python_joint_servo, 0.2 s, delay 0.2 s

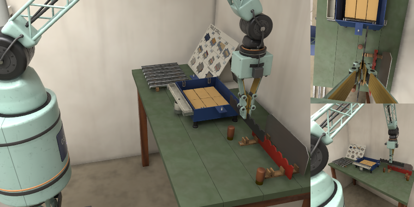R joints 2 48 99 -1 32 -93, 840 -29 172, 1 -1 -100, 100 3 1, 4. Torso joints 227. Base. Camera 337 -987 795, 13 86 -49, 99 -17 -3
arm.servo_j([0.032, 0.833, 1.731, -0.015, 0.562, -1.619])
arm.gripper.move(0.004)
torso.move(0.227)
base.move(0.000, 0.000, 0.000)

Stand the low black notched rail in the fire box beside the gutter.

arm.servo_j([-0.081, 0.797, 1.802, 0.003, 0.541, -1.529])
arm.gripper.move(0.000)
